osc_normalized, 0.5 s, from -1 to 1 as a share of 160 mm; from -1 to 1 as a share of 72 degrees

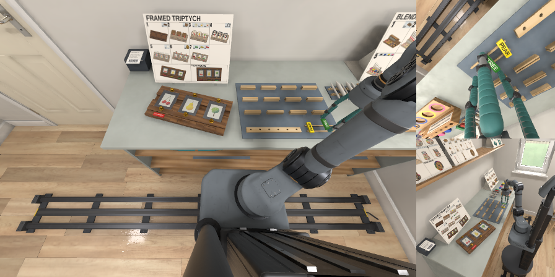R 363 -361 61, 0 0 -100, -8 100 0, 65. Base. Camera 4 170 564, 47 1 -89, 3 -100 0

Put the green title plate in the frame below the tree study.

[0.153, 0.357, 0.412, -0.021, -0.017, 0.414, 0.06, 0.000, 0.000, 0.000]
